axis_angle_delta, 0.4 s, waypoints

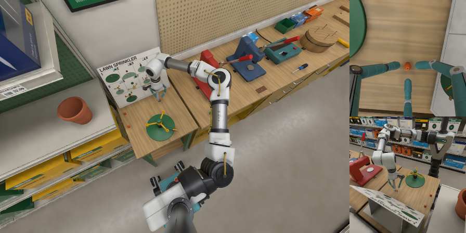R 634 -202 44, 0 0 -100, 90 -44 0, 35, tips 0 -24 199, 20 12 199, -21 13 199. Camera 96 -37 905, 37 -20 -91, -48 -88 0

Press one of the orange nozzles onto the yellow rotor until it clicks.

position: 0.0 -0.1 -1.3; gripper: 3.5; thumb: 0.0 0.0 0.0; index: 0.0 0.0 0.0; middle: 0.0 0.0 0.0
